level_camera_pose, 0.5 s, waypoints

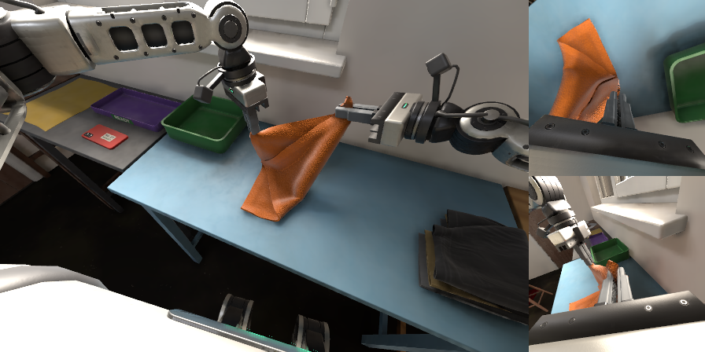R 164 244 367, -74 26 62, 64 0 77, 5. L -26 304 389, 17 98 2, -52 7 85, 2. Base. Head 14 52. Camera 1232, 0 78 62, 100 0 0
R541561342426526562564500577005 L494576347517598502448507585002 B500500500 E500500

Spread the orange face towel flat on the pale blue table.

R548553338423528557559500580000 L497565346522598504469503595003
